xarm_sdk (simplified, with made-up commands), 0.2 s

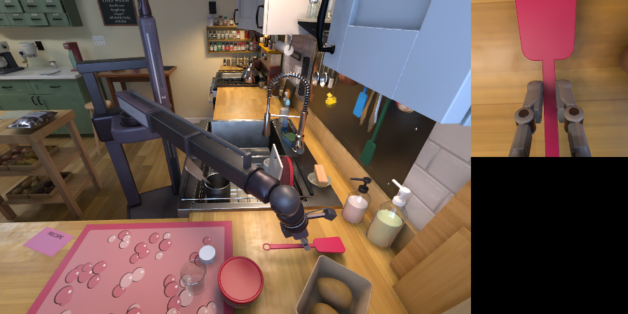R 1035 385 962, 17 39 -90, 92 -39 0, 11. Camera 1304 37 1517, -76 35 -55, 42 91 0
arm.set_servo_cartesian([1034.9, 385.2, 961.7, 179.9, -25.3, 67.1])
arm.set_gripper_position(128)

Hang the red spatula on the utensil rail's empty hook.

arm.set_servo_cartesian([1035.0, 385.2, 990.4, 179.9, -25.2, 67.1])
arm.set_gripper_position(3)
